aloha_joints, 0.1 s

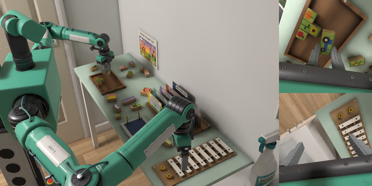R joints 91 60 -79 94 -89 102 -146, 601 -399 221, 0 0 -100, 0 100 0, 110. L joints 90 98 -98 123 85 -82 -24, 378 515 86, 1 1 -100, 76 65 1, 26. Torso joints 566. Base. Camera 393 -1112 1004, 9 82 -57, 99 -15 -6
[1.571, 1.716, -1.719, 2.143, 1.479, -1.440, -0.427, 0.24, 1.591, 1.046, -1.381, 1.639, -1.546, 1.777, -2.545, 1.00, 0.566, 0.000, 0.000, 0.000]

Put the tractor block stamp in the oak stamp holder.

[1.557, 1.702, -1.733, 2.264, 1.449, -1.427, -0.586, 0.15, 1.592, 1.046, -1.381, 1.639, -1.546, 1.777, -2.545, 1.00, 0.566, 0.000, 0.000, 0.000]
